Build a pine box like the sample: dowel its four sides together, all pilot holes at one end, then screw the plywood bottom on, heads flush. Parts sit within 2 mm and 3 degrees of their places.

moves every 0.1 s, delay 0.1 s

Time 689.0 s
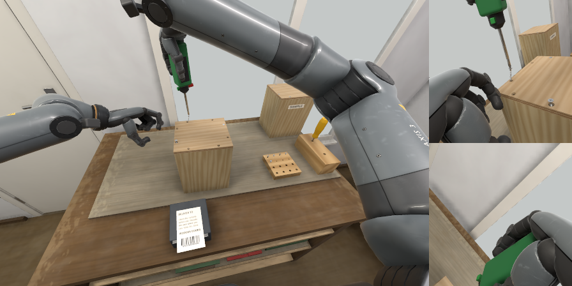C543 R475539367503600506459496591035t511520623i526570624m506574624r485575621e562534320 L454582348546589504459525412020t517479608i526428609m506456575r487460567e376542248 E492543

hold
hold
R499509502
R499506502
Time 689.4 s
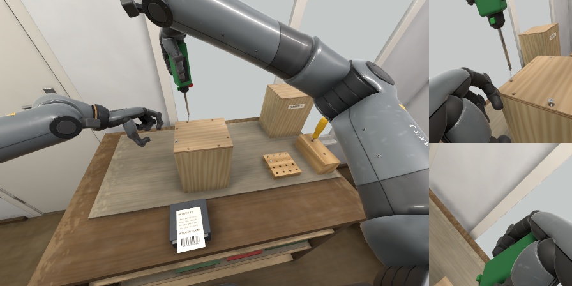C543 R475539367503600506459496591035t511520623i526570624m506574624r485575621e562534320 L454582348546589504460525412020t517479608i526428609m506456575r487460567e376542248 E492543

R498504502
R499501502
R499499501
R499498500
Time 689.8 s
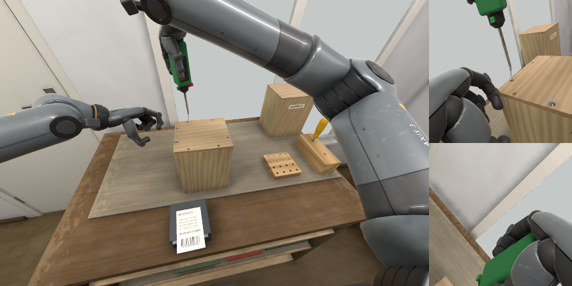C543 R475539367503600505459497591035t511520623i526570624m506574624r485575621e562533319 L454582348546589504460525412020t517479608i526428609m506456575r487460567e376542247 E492543

R499496499
R500495499
R500494499
hold
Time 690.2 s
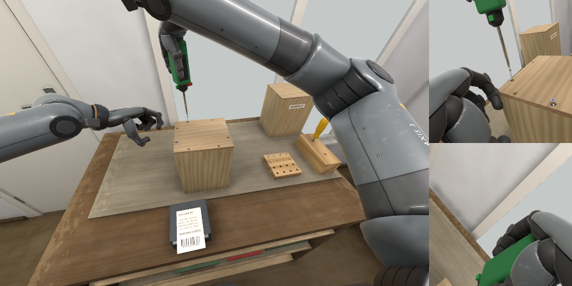C543 R475538367503600504459497591035t511520623i526570624m506574624r485575621e562533319 L454582348546589504460525412020t517479608i526428609m506456575r487460567e376542247 E492543

R500497500
hold
hold
hold
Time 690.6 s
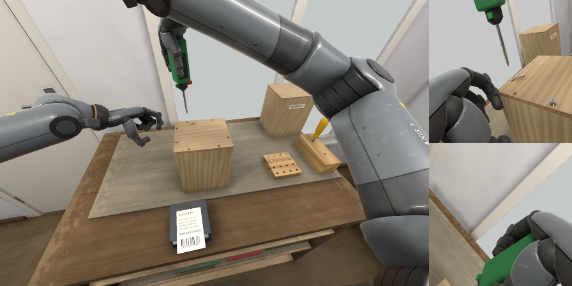C543 R475537367502600504459497591035t511520623i526570624m506574624r485575621e562532319 L454582348546589504460525412020t517479608i526428609m506456575r487460567e376542247 E492543

hold
R501499499
R501499498
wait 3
R503494499 L501490500t500494500i499506500
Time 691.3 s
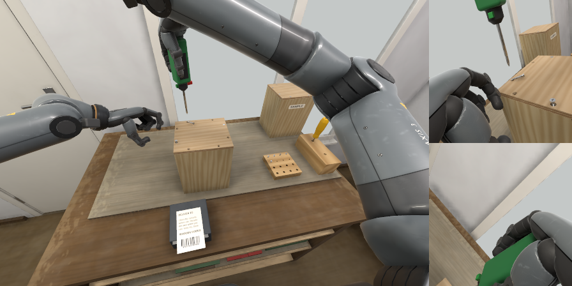C543 R475537366502600504459497591035t511520623i526570624m506574624r485575621e562533319 L454582348546589504460525412020t517479608i526428609m506456575r487460567e376542247 E492543

R507489500 L503480500t500490500i499511500
R520489500 L506474501501500502500t501493498i500506498m500500498r500500499
R533493500 L509475504501500505500t500502500i500501500m500500499r500499500e503493509
R542497501 L515482508501501509500t500502500i500502500r500500501
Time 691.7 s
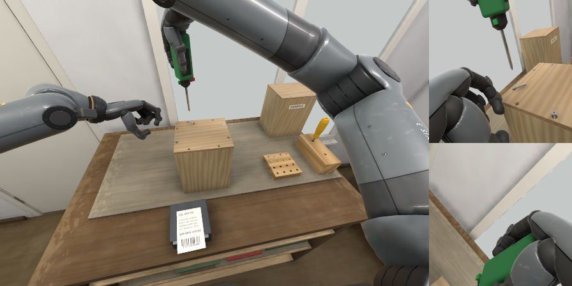C543 R479534367502600504459497591035t511520623i526570624m506574624r485575621e565532318 L455575348545589504459525412008t517471608i525437609m506456575r487460566e377540248 E492543

R545498502 L521490512502501513500t500501501m500500501r500500501
R545498502499500500500e534504490 L524497514503501516500t500497500
R543497502e535503487 L523499515503501517500t500495500
R543496501 L522500514503501517500t501492497i500508496m500500499r500500499
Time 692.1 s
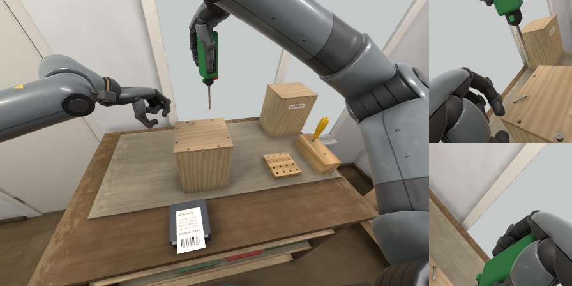C543 R497534367502600504459497591035t511520623i526570624m506574624r485575621e579534315 L462571353529596506454519413009t517473608i525438609m506456575r487460567e380540259 E492543

R542497500 L523501514503501516500t502483492i499516491m500500497r500500497
R539497500499500500500 L524501514503501517500t500501500i500500501m500501500r500500499
R533497501 L524502514503501517500t499504503i501493504m500500501r500500501
R519498501 L523503514504501517500t499507504
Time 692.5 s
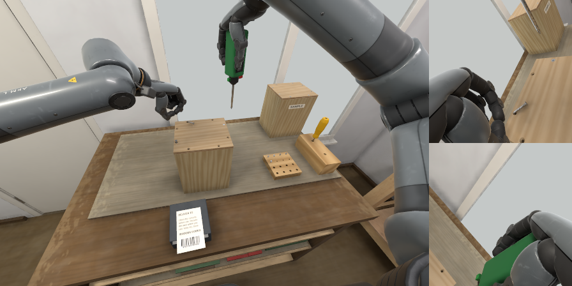C543 R515533368502600503459498591035t511520623i526570624m506574624r485575621e592536309 L471571360504599509449510415000t518461604i524448604m506456573r487460565e388540276 E492543

Rt508547479 L521506514503501516500
L516511510502501512500
R498499499 L510515506502501507500e514499512
L504517502
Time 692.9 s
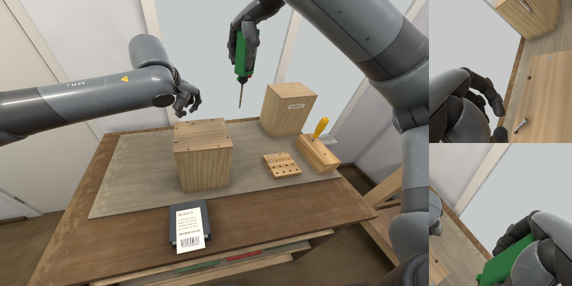C543 R520533368502600503459498591035t511521623i526570624m506574624r485575621e594537307 L480574365482597513446501416004t517468608i525439609m506456575r487460567e400538288 E492543

L501515500500500501500
L500510499
hold
hold
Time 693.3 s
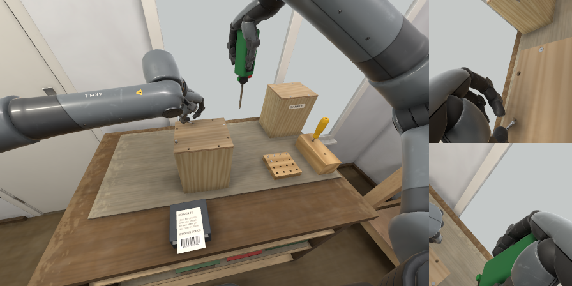C543 R520533368502600503459498591035t510521623i526570624m506574624r485575621e595537307 L481580366478597514446500416004t517468608i525439609m506456575r487460567e402540289 E492543

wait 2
R500498499
L499502499503500498500
L499506499507500495500
L499508499508499495500
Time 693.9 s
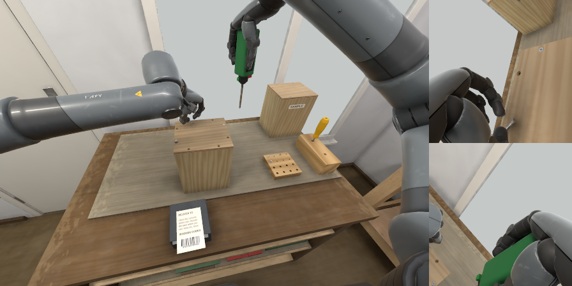C543 R520533368502600503459498591035t510521623i526570624m506574624r485575621e594537307 L481580366480597515446502416004t517468608i525439609m506456575r487460567e400540289 E492543

L499506499
L500504499
L501503499
L501502500
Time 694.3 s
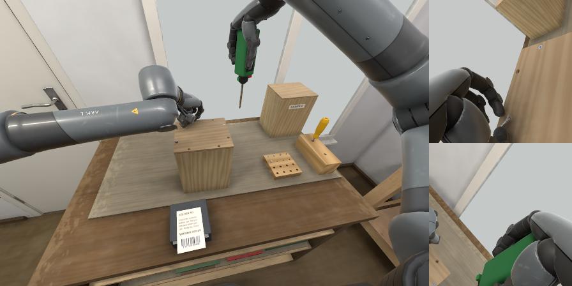C543 R520533368502600503459498591035t510521623i526570624m506574624r485575621e595537307 L481583366484596522447510416004t517468608i525439609m506456575r487460567e398543287 E492543

hold
hold
hold
Lt500498500i500501500
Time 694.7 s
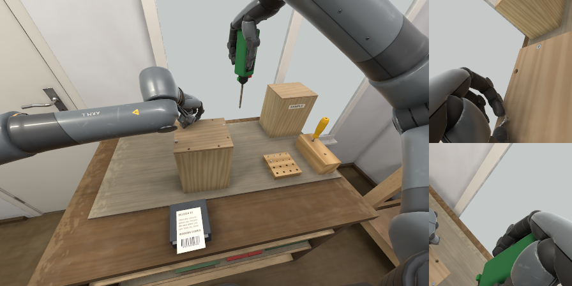C543 R520533368502600503459498591035t510521623i526570624m506574624r485575621e595537307 L481584367484596522447510416004t517468607i525439609m506456575r487460567e398544287 E492543

Lt500494500i500505500
hold
L500500499i500505500
Lt500497500i500505500
Li500505500
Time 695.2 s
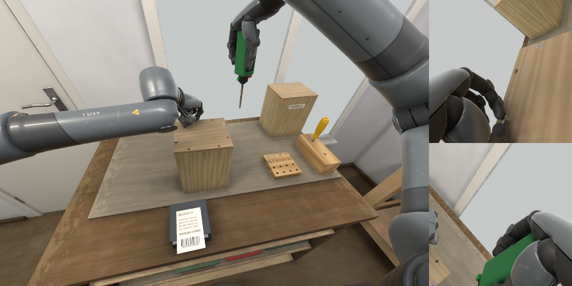C543 R520533368502600503459498591035t510521623i526570624m506574624r485575621e595537307 L481584366484596522447510416000t517463607i525444609m506456575r487460567e398544287 E492543

Lt500497500i500505500
Lt500496500
Lt500499499i500502499r500500499
Lt501497497i500503497m500500497r500500497
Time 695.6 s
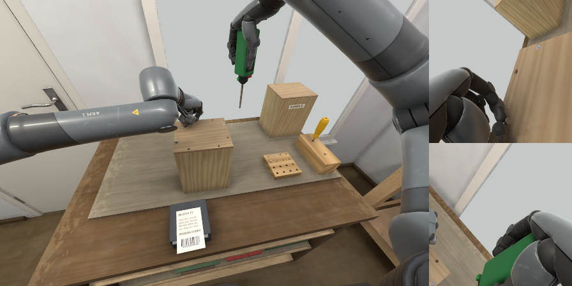C543 R520533368502600503459498591035t510521623i526570624m506574624r485575621e595537307 L481583366484596522447510416000t517461608i524448610m506456575r487460567e398544287 E492543

hold
Lt501495498i500505498m500500497r500500497
Lm500500497r500500497
L500499500m500500497r500500497
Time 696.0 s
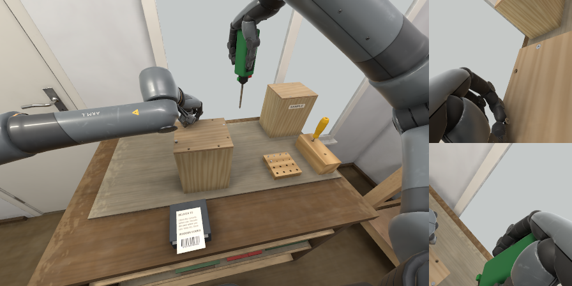C543 R520533368502600503459498591035t510521623i526570624m506574624r485575621e595537307 L481584366484596522447510416000t517462607i524448609m506456572r487460564e398544287 E492543

L499497500m500500497r500500497
L499494500
L500491499m500500497r500499498
L501490499
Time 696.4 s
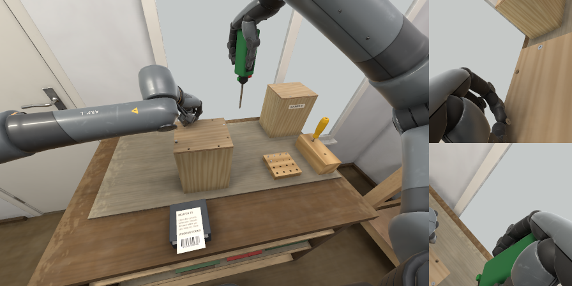C543 R520533368502600503459498591035t510521623i526570624m506574624r485575621e595537307 L481583366484596522447510416000t517462608i524448610m506456569r487460560e398543287 E492543

L501490499
L500490499m500500498r500499499
L499491500
L499493500
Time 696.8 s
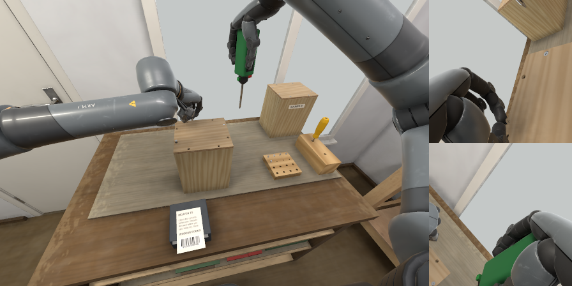C543 R520533368502600503459498591035t510521623i526570624m506574624r485575621e595537307 L481578366484596522447510416000t517462608i524448610m506456566r487459559e398541287 E492543

hold
hold
hold
L499494499499499497500
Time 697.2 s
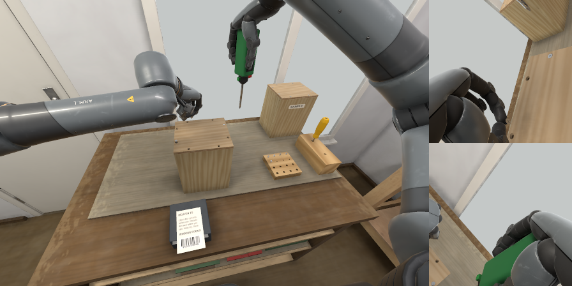C543 R520533368502600503459498591035t510521623i526570624m506574624r485575621e595537307 L481577366484596522447510416000t517462608i524448610m506456565r487458558e398541287 E492543

L498489498497498494500
L496489498495496490500
L495493498493494486500
L494497498492493485500
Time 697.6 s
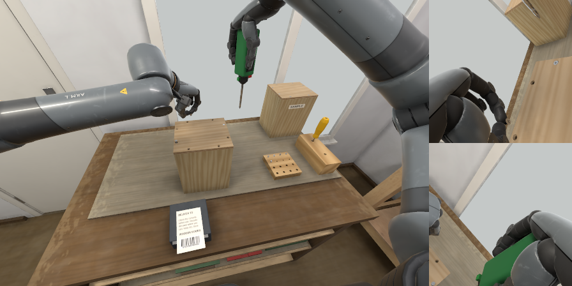C543 R520533368502600503459498591035t510521623i526570624m506574624r485575621e595537307 L480574366491598517450511414000t517462608i524448610m506456565r487458558e397540285 E492543

L494498498492493485500e491502491
L494498498493493484500e490503490
L495498497493493484500e490505490
L495499497492493484500e491504490
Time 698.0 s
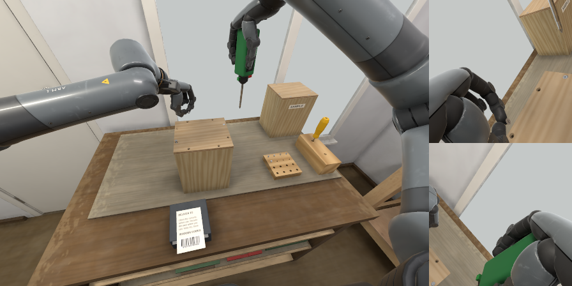C543 R520533368502600503459498591035t510521623i526570624m506574624r485575621e595537307 L478572365513599506462511408000t517462608i524448610m506456565r487458558e393542281 E492543

L494500497492493485500e491505490
L494499497492494485500
L494499497492494485500
L494500497493493484500
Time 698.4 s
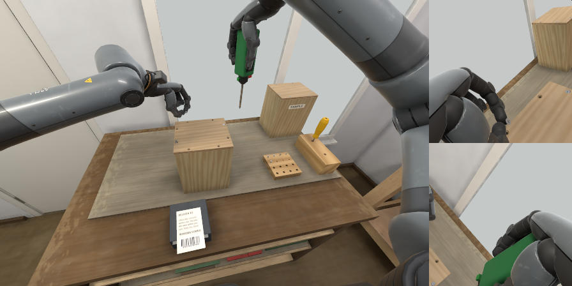C543 R520533368502600503459498591035t510521623i526570624m506574624r485575621e595537307 L477572363535594497474507404000t517462608i524448610m506456565r487458558e389544277 E492543

L494500497493493484500
L495500497492493485500
L495501497492493485500
L495501497492493484500
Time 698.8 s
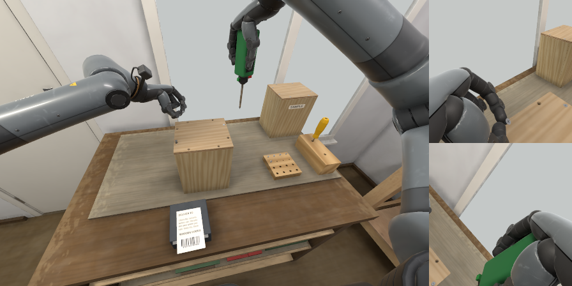C543 R520533368502600503459498591035t510521623i526570624m506574624r485575621e595537307 L475572362556582492485501401000t517462608i524448610m506456565r487458558e386547273 E492543

L495501497492494484500
L494500497493494485500
L494501496493493485500
L495502496492493485500
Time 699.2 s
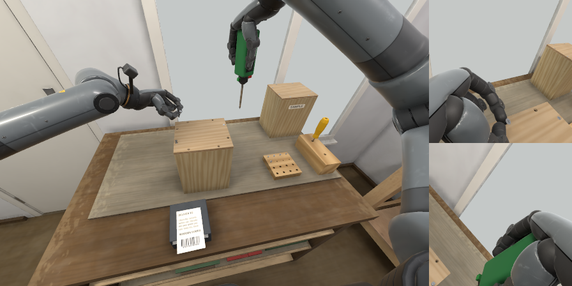C543 R520533368502600503459498591035t510521623i526570624m506574624r485575621e595537307 L474572361575566490494491401000t517462608i524448610m506456565r487458558e383550268 E492543

L496503496492493485500
L496503496492493484500
L495505496493493484500
L496508496494494486500e496503490
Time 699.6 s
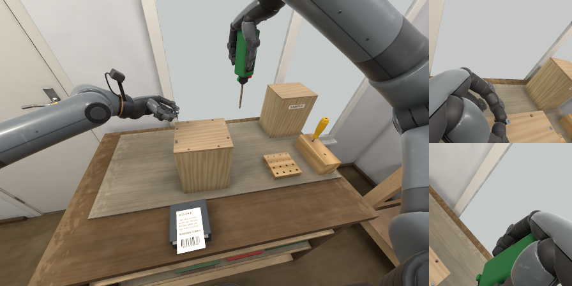C543 R520533368502600503459498591035t510521623i526570624m506574624r485575621e595537307 L472572360589545492502480402000t517462608i524448610m506456565r487458558e380553263 E492543

L497511497494495489500
L499513498496497493500
L500513499
L500508499
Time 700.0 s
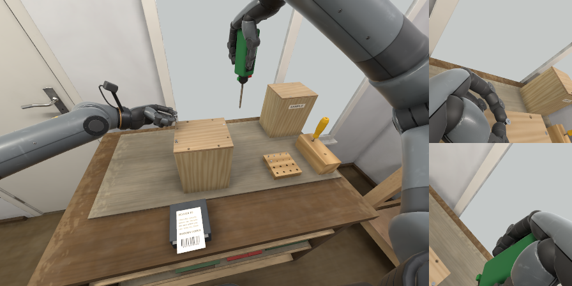C543 R520532368502600503459498591035t510521623i526570624m506574624r485575621e595537307 L471576359595529496505471404000t517462608i524448610m506456565r487458558e378554259 E492543

hold
hold
Rt510547480r501492498
hold
L499501499502500501500
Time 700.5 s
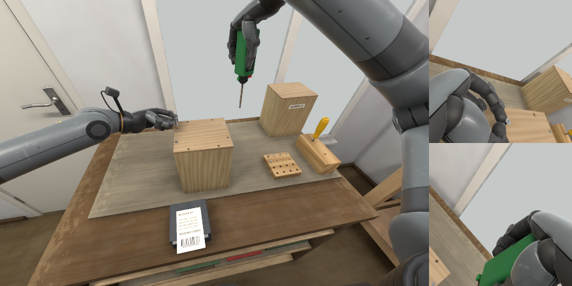C543 R520532368502600503459498591035t511521623i526570624m506574624r485575621e595537307 L471578359596529496505471404000t517462608i524448610m506456565r487458558e378555259 E492543

L498502499504500501500
L499503499
L500503499
L500503499
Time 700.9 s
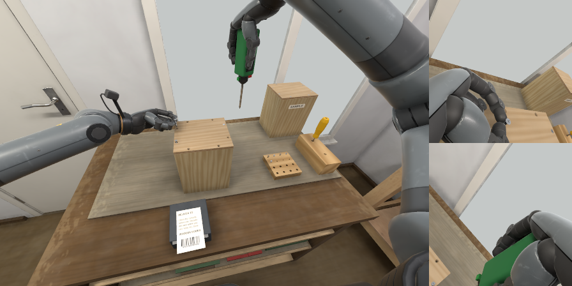C543 R520532368502600503459498591035t511520623i526570624m506574624r485575621e595537307 L470579358595530497505475403000t517462608i524448610m506456565r487458558e378556258 E492543

L500503499
L500503499
L500503500
L500503500
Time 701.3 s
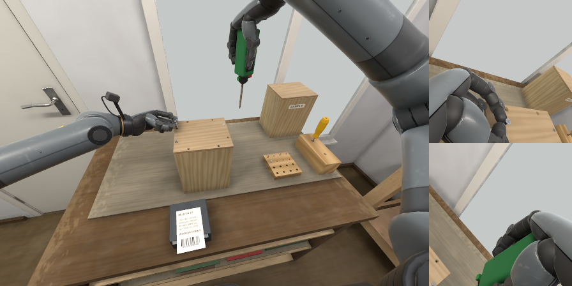C543 R520533368502600503459498591035t511520623i526570624m506574624r485575621e595537307 L470580358595530497505475403000t517462608i524448610m506456565r487458558e378556258 E492543

L500504499
L500504499
hold
L500501500
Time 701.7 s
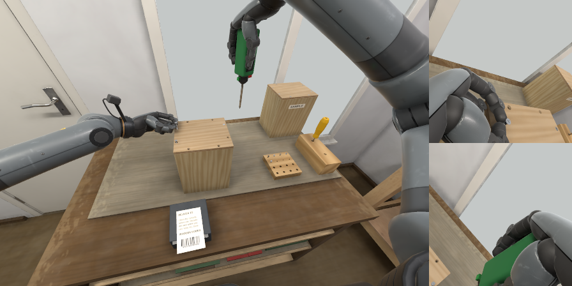C543 R520532368502600503459498591035t511520623i526570624m506574624r485575621e595537307 L470582358595530497505475403000t517462608i524448610m506456565r487458558e378557258 E492543

hold
hold
hold
Lt501498499i500503498
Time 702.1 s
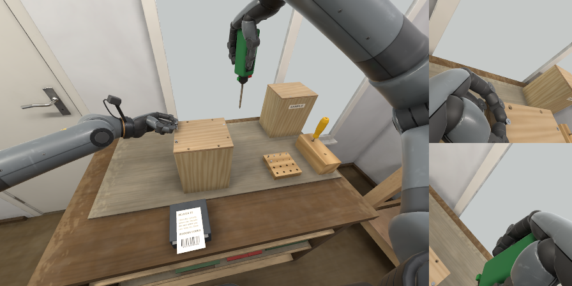C543 R520532368502600503459498591035t511520623i526570624m506574624r485575621e595537307 L470582358595530497505475403000t517462608i524448610m506456565r487458558e378557258 E492543

Lt501500500i500501500
Lt500501500i500499500
Lt500502500i500498500
Lt500503500i501496500m500500501
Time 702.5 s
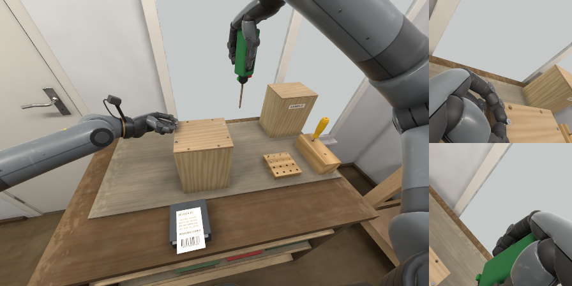C543 R520532368502600503459498591035t511520623i526570624m506574624r485575621e595537307 L470582358595530497505475403000t517462608i524448610m506456565r487458558e378557258 E492543

Lt500508500i501491500m500501505r500501504
Lt500508499i501490499m500500506r500501505
Lt500505499m500500506r500501506
Lm500500505r500501505
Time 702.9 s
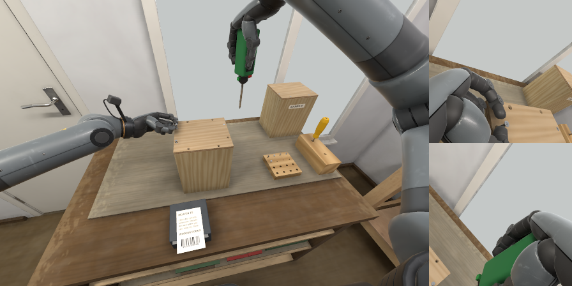C543 R520532368502600503459498591035t511520623i526570624m506574624r485575621e595537307 L470582358595530497505475403004t517469608i525440609m506457569r487459561e378557258 E492543

Li500499500m500500504
L500500499
hold
L500501499
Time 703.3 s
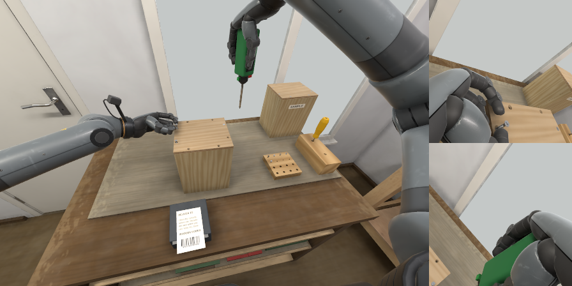C543 R520532368502600503459498591035t511520623i526570624m506574624r485575621e595537307 L470582358595530497505475403007t517470607i525436609m506456574r487460566e378557258 E492543

hold
L497498500
L492495500
L486493499502501502500
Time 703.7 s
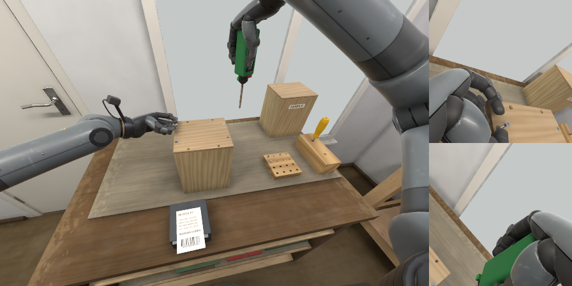C543 R520533368502600503459498591035t511520623i526570624m506574624r485575621e595537307 L470582358595530497505475403008t517470607i525436609m506456574r487460566e378557258 E492543

L483492498505503505500
R496499498 L483493496507505508500
R488499497 L487495494509507511500
R478499495 L492498494510508513500
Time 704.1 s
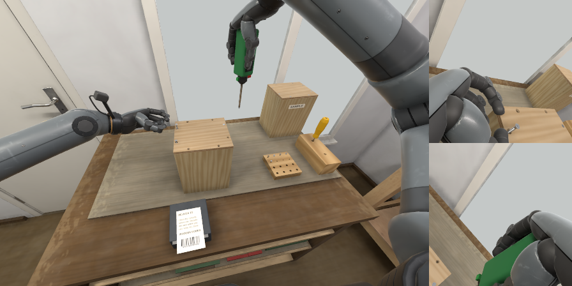C543 R519533368502600503459498591035t511520623i526570624m506574624r485575621e594537308 L463579357592539495502483402008t517470607i525436609m506456575r487460566e377556255 E492543

R470498493 L494500494511508513500
R463499491 L495500493511508513500
R459499490 L495500493511508513500
R458499490e474492510 L495499493512508513500
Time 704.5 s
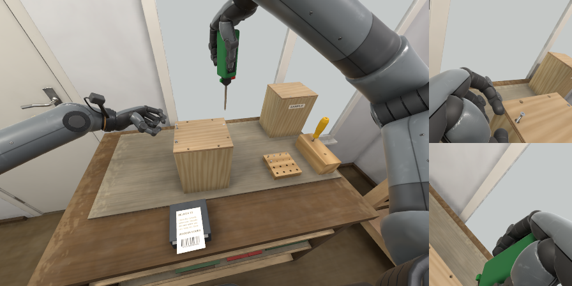C543 R505533365502600503459498591035t511520623i526570624m506574624r485575621e587536312 L460580354582557492492498400008t517470607i525436609m506456575r487460566e376555253 E492543

R459498491 L495500493511507513500
R458498490 L496501492511507513500
R458499490 L497501492511508513500
R458499490 L496501493511508513500
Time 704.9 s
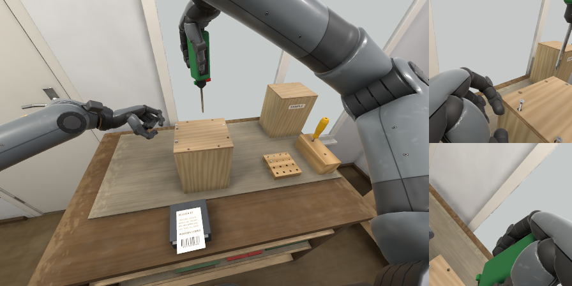C543 R487533361502600503459498591035t511520623i526570624m506574624r485575621e574532316 L457581352568573495480512403008t517470607i525436609m506456575r487460566e376553251 E492543

R459499491 L495500493511508513500
R464501491 L496500492511508513500
R472504493 L496501492511508513500
R483508495 L498501494509506510500e499492494
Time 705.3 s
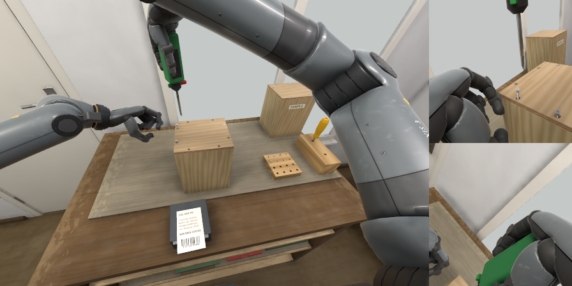C543 R471534357502600503459498591035t511520623i526570624m506574624r485575621e560530318 L455582349552585501465523409008t517470607i525436609m506456575r487460566e376551249 E492543

R494511498 L500500497504503505500
R500510500
hold
hold
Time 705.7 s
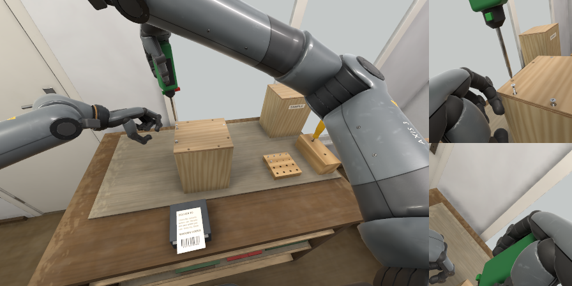C543 R467538357502600503459498591035t511520623i526570624m506574624r485575621e557532319 L454582348546589504459525412008t517470607i525436609m506456575r487460566e375549247 E492543

Rt508547480r501493499
hold
hold
hold
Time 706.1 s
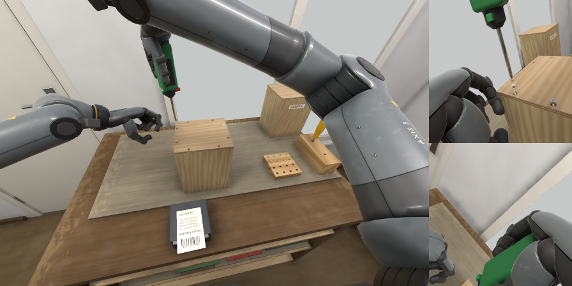C543 R467538357502600503459498591035t510521623i526570624m506574624r485575621e558532319 L454582348546588504460525412008t517470607i525436609m506456575r487460566e375549248 E492543

hold
R500499499 L501500499
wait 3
R501502500
R501505500501500501500
